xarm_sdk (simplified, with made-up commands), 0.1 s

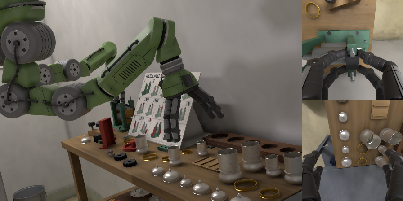R 380 -499 184, 14 -15 -98, 99 1 14, 126, tips 18 -74 147, 18 74 147, -18 74 147, -18 -74 147. L 611 473 142, 0 5 -100, 3 100 5, 18, tips 18 16 146, 18 -18 145, -18 -17 145, -18 17 146. Base. Camera -185 -1307 430, 48 86 -16, 85 -50 -17
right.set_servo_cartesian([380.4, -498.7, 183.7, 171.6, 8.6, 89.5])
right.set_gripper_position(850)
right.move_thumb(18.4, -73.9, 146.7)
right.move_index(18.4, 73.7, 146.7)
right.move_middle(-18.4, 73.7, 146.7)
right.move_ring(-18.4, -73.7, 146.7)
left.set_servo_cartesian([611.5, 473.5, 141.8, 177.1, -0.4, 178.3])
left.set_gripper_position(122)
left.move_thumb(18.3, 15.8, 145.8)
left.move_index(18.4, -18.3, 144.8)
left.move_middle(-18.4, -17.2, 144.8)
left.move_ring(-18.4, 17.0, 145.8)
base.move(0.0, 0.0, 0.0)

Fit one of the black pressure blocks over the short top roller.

right.set_servo_cartesian([380.2, -498.6, 183.8, 171.6, 8.5, 89.5])
right.move_index(18.4, 73.6, 146.7)
right.move_middle(-18.4, 73.6, 146.7)
right.move_ring(-18.4, -73.6, 146.7)
left.set_servo_cartesian([610.9, 473.6, 136.0, 177.0, -0.3, 178.4])
left.set_gripper_position(22)
left.move_thumb(18.2, -18.8, 124.8)
left.move_index(18.4, 26.4, 115.5)
left.move_middle(-18.4, 27.8, 113.8)
left.move_ring(-18.4, -28.6, 113.8)
base.move(0.0, -0.1, 0.0)
